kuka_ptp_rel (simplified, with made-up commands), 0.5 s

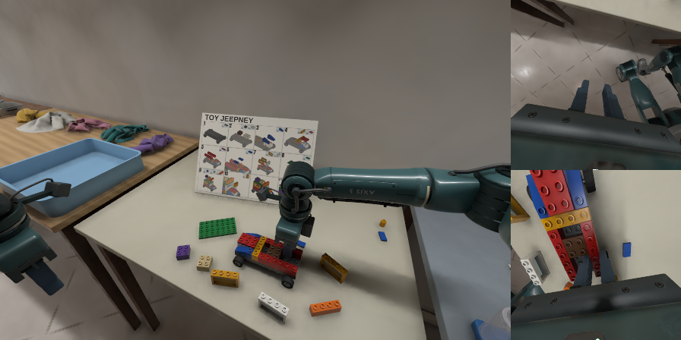R joints 87 35 -96 103 -95 82 8, 443 -119 50, 0 0 -100, 87 -49 0, 14. L joints 113 80 -107 127 97 -92 14, 340 326 149, 0 0 -100, -53 -85 0, 26. Torso joints 291. Base. Camera 118 -7 491, 84 -7 -53, -8 -100 0

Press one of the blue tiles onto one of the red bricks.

R: PTP_REL {A1 0.09, A2 -0.11, A3 -0.08, A4 0.16, A5 -0.30, A6 0.07, A7 0.30}
R: GRIP(29.4)
